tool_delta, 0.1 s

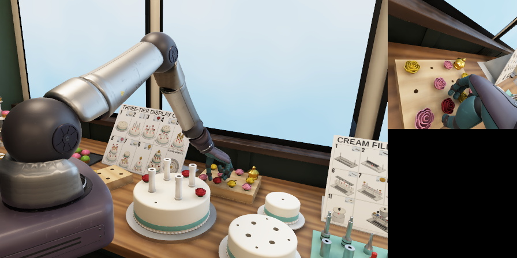R 109 477 1004, 0 100 0, 96 0 29, 40, tips 15 19 125, 24 74 125, 6 74 125, -10 41 66, -21 39 60. Base. Camera 1343, 1 28 96, 100 -4 0

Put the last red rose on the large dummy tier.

R499500509500500500485t500506500i500492500m500492500r500500500l500500500 B500500500
